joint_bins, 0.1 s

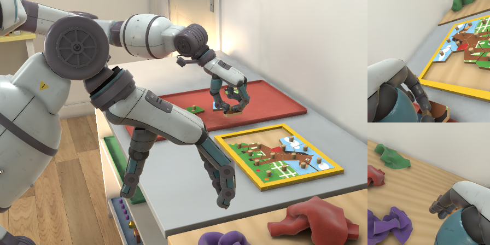R joints 63 54 -8 118 53 -98 27, 682 -397 263, 0 0 -100, 100 0 0, 119, tips 21 -14 152, 30 130 154, 6 130 155. L joints 58 66 -35 105 57 -51 17, 741 412 51, 9 -1 -100, -96 26 -9, 0, tips 25 -43 133, 28 -70 135, 9 -56 78. Torso joints 410. Base. Camera 787 -1026 654, -13 90 -41, 99 12 -4

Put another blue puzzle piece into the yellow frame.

128 128 128 128 128 128 128 255 128 128 128 128 128 128 128 128 128 133 124 125 122 141 129 105 0 128 128 128 128 128 128 128 128 128 128 128 128 128
